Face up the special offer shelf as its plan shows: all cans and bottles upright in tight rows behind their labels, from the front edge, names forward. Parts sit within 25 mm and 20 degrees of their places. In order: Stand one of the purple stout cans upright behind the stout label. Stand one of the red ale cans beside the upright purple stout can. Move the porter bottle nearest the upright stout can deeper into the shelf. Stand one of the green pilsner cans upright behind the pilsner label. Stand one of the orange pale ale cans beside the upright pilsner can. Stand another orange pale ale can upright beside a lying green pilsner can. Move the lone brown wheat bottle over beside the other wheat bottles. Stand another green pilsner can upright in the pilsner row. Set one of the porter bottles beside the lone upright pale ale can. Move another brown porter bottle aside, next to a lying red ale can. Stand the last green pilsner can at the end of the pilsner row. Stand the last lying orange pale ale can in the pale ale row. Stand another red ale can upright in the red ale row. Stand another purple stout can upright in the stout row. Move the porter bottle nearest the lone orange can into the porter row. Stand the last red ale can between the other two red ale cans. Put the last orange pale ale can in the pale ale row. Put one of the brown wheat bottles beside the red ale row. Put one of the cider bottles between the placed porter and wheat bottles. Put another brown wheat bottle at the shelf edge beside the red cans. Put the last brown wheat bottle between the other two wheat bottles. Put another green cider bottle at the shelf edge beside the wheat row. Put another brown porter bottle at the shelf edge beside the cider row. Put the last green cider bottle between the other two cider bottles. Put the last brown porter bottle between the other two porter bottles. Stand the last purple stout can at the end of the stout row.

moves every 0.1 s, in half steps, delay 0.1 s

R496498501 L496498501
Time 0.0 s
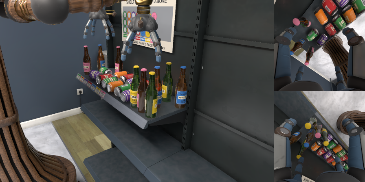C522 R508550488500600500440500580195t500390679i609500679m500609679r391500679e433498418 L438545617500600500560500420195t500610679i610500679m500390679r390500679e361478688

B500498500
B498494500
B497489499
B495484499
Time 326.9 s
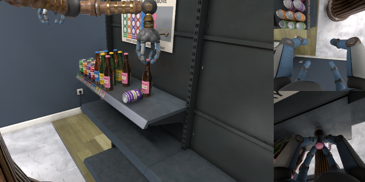C522 R518569536500600500451500413031t500475679i526500679m500526679r475500680e414499536 L350524638500600500492500400107t500563679i563500679m500437679r437500679e248449614

Rt500505500i494500499m500495500r506500499
R499498496m500495500r506500500
Ri500501500m500494500r502500500
Rt500506497i492500496m500492496r508500496
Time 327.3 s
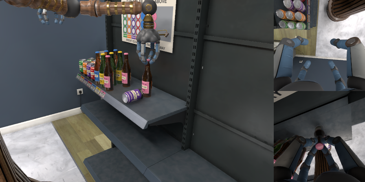C522 R518569536500600500451500413023t500479680i522500680m500522680r479500680e413499536 L349524638500600500492500400107t500563679i563500679m500437679r437500679e247449614

Rt500517490i476500485m500477485r524500484
Rt500526483i462500474m500464473r537500473
R499494497t500529480i459500470m500461470r540500469
R499480497t500528481i460500471
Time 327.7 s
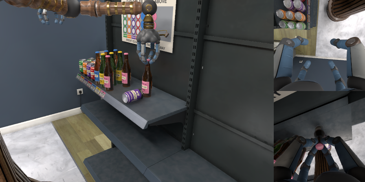C522 R518570536500600500451500413019t500481678i520500678m500520678r481500678e413499536 L350524638500600500492500400107t500563679i563500679m500437679r437500679e248449614

R497464497r539499470
R489456501
R478454507e485476507
R461470520e469482510
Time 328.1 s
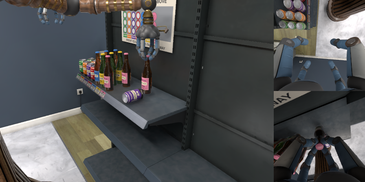C522 R516563536500600500451500413019t500481678i520500678m500519678r481500678e412497537 L350524638500600500492500400107t500563679i563500679m500437679r437500679e247449614

R443486531e451492513
R421496538e430502514
R404496545e415504513
R399496548e410506509
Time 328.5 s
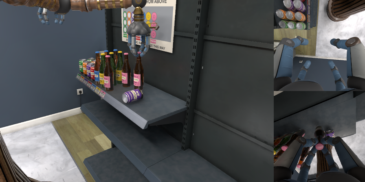C522 R502561545500600500451501413019t500481678i520500678m500519678r481500678e400494540 L350524638500600500492500400107t500563679i563500679m500437679r437500679e247449614

R400496550e411500505
R406494557e419494502
R418496560e435498499
R437498559e456498498
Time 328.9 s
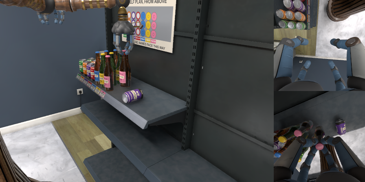C522 R480561558501600500451501413019t500481678i520500678m500519678r481500678e379495541 L349524638500600500492500400107t500563679i563500679m500437679r437500679e248449614

R455502550e477500498
R474514533e488506498
R488528517e494512498
R496530505
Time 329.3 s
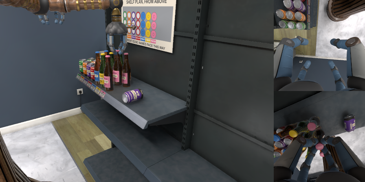C522 R472564568500600500451500413019t500481678i520500678m500519678r481500678e371496540 L350524638500600500492500400107t500563679i563500679m500437679r437500679e248449614

R498524499
R499512496
R498504495t500521487i469499480m500470480r531499479
Rt500507496i489500494m500489494r511500494
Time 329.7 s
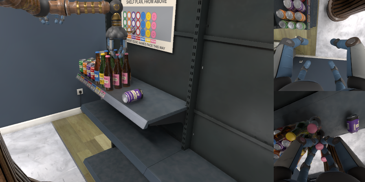C522 R472569569500600500451500413019t500481678i520500678m500519678r481500678e371499540 L350524638500600500492500400107t500563679i563500679m500437679r437500679e248449614

Rt500499500i501500500m500501500r499500500
Rt500499500i501500500m500501500r499500500
Rt500499500i501500500m500501500r499500500
Rt500498499i501500499m500501499r499500499
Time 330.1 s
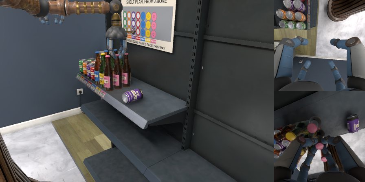C522 R471569569500600500451500413024t500478679i522500679m500522679r479500679e371499540 L349524638500600500492500400107t500563679i563500679m500437679r437500679e248449614

Rt500495499i505500499m500505499r494500499
Rt500494500i506500500m500506500r493500500
hold
Rt500498501i502500501m500502501r497500501
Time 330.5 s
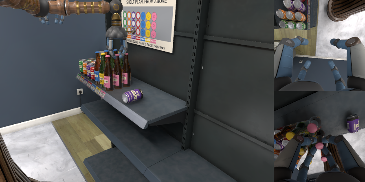C522 R471569569500600500451500413034t500473678i527500678m500526678r474500678e371499540 L350524638500600500492500400107t500563679i563500679m500437679r437500679e248449614

hold
hold
R499466496t500494500i505500500m500506500r494500500
R500430494t500489500i511500500m500512500r489500500
R499396489t500484500i516500500m500517500r484500500e502442507
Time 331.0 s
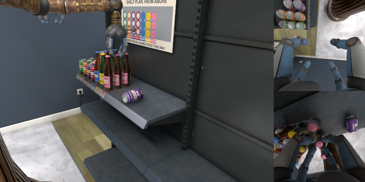C522 R471564568500600500451500413042t500469679i530500679m500530679r469500679e371498540 L350524638500600500492500400107t500563679i563500679m500437679r437500679e248449614

R501380479t500483500i518500500m500518500r482500500e508436507
R505406466t500483500i519500500m500519500r481500500e511454504
R508448452t500485500i517500500m500517500r483500500e506474502
R511480438t500490500e504490501
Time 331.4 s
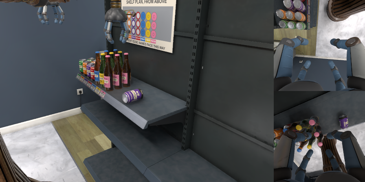C522 R472543563500600501451501413084t500448679i551500679m500551679r449500679e371486541 L349524638500600500492500400107t500563679i563500679m500437679r437500679e248448614

R513494426
R517496413
R518500398
R519500384e523502502
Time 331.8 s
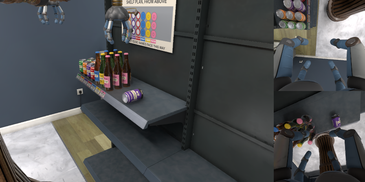C522 R476542546500600501451501413100t500440679i559500679m500560679r440500679e372485541 L350524638500600500492500400107t500563679i563500679m500437679r437500679e248449614

R520498374e529502502
R522498364e546504501
R524500358e557504501
R524500358e566502499
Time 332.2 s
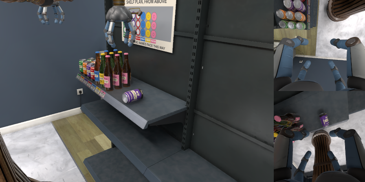C522 R480542518500600501451501413100t500440679i559500679m500560679r440500679e379486542 L349524638500600500492500400107t500563679i563500679m500437679r437500679e248449614

R524500358e575502496
R524500358e580504494
R524498358e593502488
R524500356e601500482
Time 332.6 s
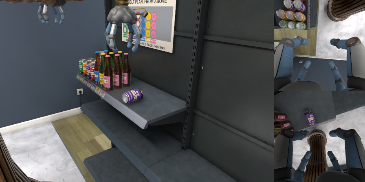C522 R486542487500600501451501413100t500440679i559500679m500560679r440500679e396485541 L350524638500600500492500400107t500563679i563500679m500437679r437500679e248449614

R524500358e606498475
R524498362e608496468
R524500364e612498458
R522498376e602500455
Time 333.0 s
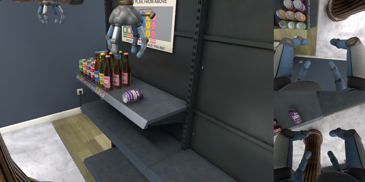C522 R491542457500600501451501413100t500440679i559500679m500560679r440500679e421484535 L350524638500600500492500400107t500563679i563500679m500437679r437500679e248449614

R519498390e590500453
R514500403e577500455
R512500417e562500460
R508500433e547498468
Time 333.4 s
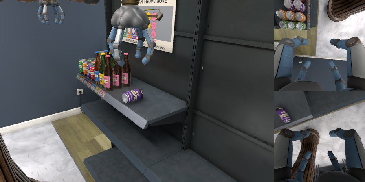C522 R495542433500600501451501413100t500440679i559500679m500560679r440500679e444483524 L350524637500600500492500400107t500563679i563500679m500437679r437500679e247449614

R508500446e537498473
R506500458e529504476
R504500470
R501498484
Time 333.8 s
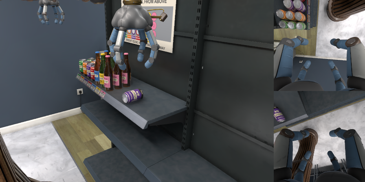C522 R497542423500600501451500413100t500440679i559500679m500560679r440500679e454482516 L350524638500600500492500400107t500563679i563500679m500437679r437500679e247449614

R501498492
L502498494500504500500
L508498490500508500500
L515498482500514500500
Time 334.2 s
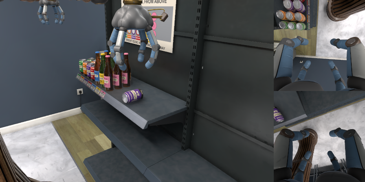C522 R497542422500600500451500413100t500440679i559500679m500560679r440500679e455482515 L350524637500600500490500401107t500563679i563500679m500437679r437500679e248449614

L520498477500518500500
L514498484500512500500
hold
hold
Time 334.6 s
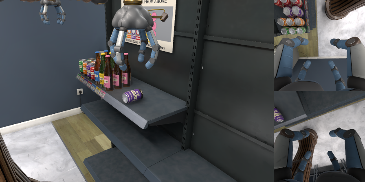C522 R497542422500600500451500413100t500440679i559500679m500560679r440500679e455482515 L353524634500600500480500402107t500563679i563500679m500437679r437500679e250450616

hold
hold
hold
hold
hold
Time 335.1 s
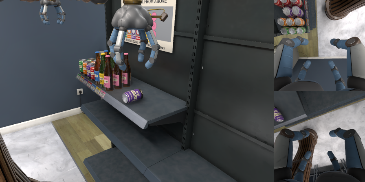C522 R497542422500600500451500413100t500440679i559500679m500560679r440500679e455482515 L353524635500600499480499402107t500563679i563500679m500437679r437500679e250450616

L517498482500518500500
L535498466500536500500e533504526
L549498456502546501500e546502533
L557498450502552501500e557506539
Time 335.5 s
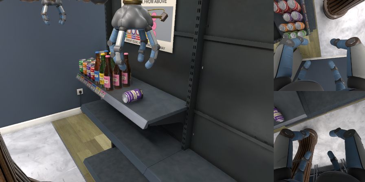C522 R497542422500600500451500413100t500440679i559500679m500560679r440500679e455482515 L357524631500600499467499406107t500563679i563500679m500437679r437500679e253451619

L566498443500560500500e567514544
L573498436498568499500e579514546
L580498428498576499500e594512547
L588496422501582498500e613516547
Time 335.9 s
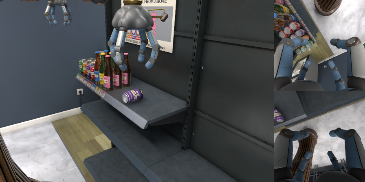C522 R497542422500600500451500413100t500440679i559500679m500560679r440500679e455482515 L372524620500600500428500431107t500563679i563500679m500437679r437500679e268452627

L597498415501590498500e628520546
L603498411500596500500e647520540
L607498410500598500500e655520530
L608498408499600497500e655522517
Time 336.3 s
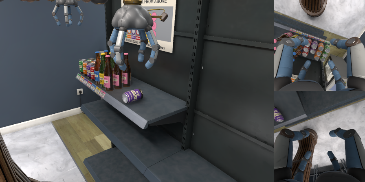C522 R497542422500600500451500413100t500440679i559500679m500560679r440500679e455482515 L393524602499600500400499493107t500563679i563500679m500437679r437500679e296455637

L606498408499600497500e655522505
L606498408501600498500e659522492
L607502406501600498500e656530482
L606510408501600498500e650528469
